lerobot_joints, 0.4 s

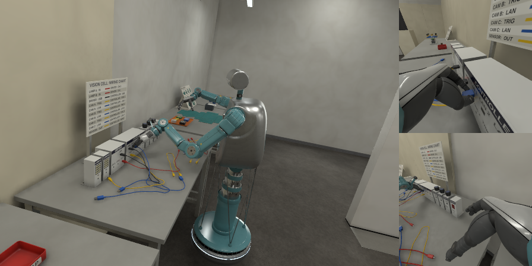R joints 72 68 -53 66 126 -78 -14, 517 -401 233, -23 63 -74, 94 35 0, 96, tips 15 -12 123, 21 106 124, 4 106 125. L joints 43 8 -24 85 -30 -93 115, 643 278 99, 64 3 -77, 0 -100 -4, 5, tips 14 -33 124, 15 -61 125, 6 -45 63. Torso joints 298. Base. Camera 21 1563 694, 16 -94 -31, -97 -22 14
{"right_j1.pos": 72.0, "right_j2.pos": 68.1, "right_j3.pos": -52.7, "right_j4.pos": 65.8, "right_j5.pos": 125.7, "right_j6.pos": -77.8, "right_j7.pos": -13.9, "right_grip.pos": 100, "right_thumb_x.pos": 15.1, "right_thumb_y.pos": -12.1, "right_thumb_z.pos": 123.1, "right_index_x.pos": 21.2, "right_index_y.pos": 105.7, "right_index_z.pos": 124.2, "right_middle_x.pos": 4.1, "right_middle_y.pos": 106.4, "right_middle_z.pos": 125.3, "left_j1.pos": 42.7, "left_j2.pos": 7.7, "left_j3.pos": -23.7, "left_j4.pos": 84.7, "left_j5.pos": -30.5, "left_j6.pos": -93.4, "left_j7.pos": 114.7, "left_grip.pos": 5, "left_thumb_x.pos": 14.4, "left_thumb_y.pos": -33.0, "left_thumb_z.pos": 123.7, "left_index_x.pos": 15.4, "left_index_y.pos": -61.5, "left_index_z.pos": 125.2, "left_middle_x.pos": 6.5, "left_middle_y.pos": -44.8, "left_middle_z.pos": 62.5, "t1.pos": 298.4, "forward.pos": 0.0, "left.pos": 0.0, "turn_left.pos": 0.0}

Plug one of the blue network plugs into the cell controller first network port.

{"right_j1.pos": 72.0, "right_j2.pos": 68.1, "right_j3.pos": -52.7, "right_j4.pos": 65.8, "right_j5.pos": 125.7, "right_j6.pos": -77.7, "right_j7.pos": -13.8, "right_grip.pos": 100, "right_thumb_x.pos": 15.0, "right_thumb_y.pos": -12.0, "right_thumb_z.pos": 123.1, "right_index_x.pos": 21.2, "right_index_y.pos": 105.6, "right_index_z.pos": 124.3, "right_middle_x.pos": 4.0, "right_middle_y.pos": 106.3, "right_middle_z.pos": 125.3, "left_j1.pos": 42.7, "left_j2.pos": 7.7, "left_j3.pos": -23.8, "left_j4.pos": 84.6, "left_j5.pos": -30.5, "left_j6.pos": -93.3, "left_j7.pos": 114.7, "left_grip.pos": 17, "left_thumb_x.pos": 15.1, "left_thumb_y.pos": -23.9, "left_thumb_z.pos": 123.8, "left_index_x.pos": 15.5, "left_index_y.pos": -69.0, "left_index_z.pos": 125.2, "left_middle_x.pos": 6.5, "left_middle_y.pos": -44.8, "left_middle_z.pos": 64.5, "t1.pos": 298.4, "forward.pos": -0.2, "left.pos": 0.0, "turn_left.pos": 0.0}
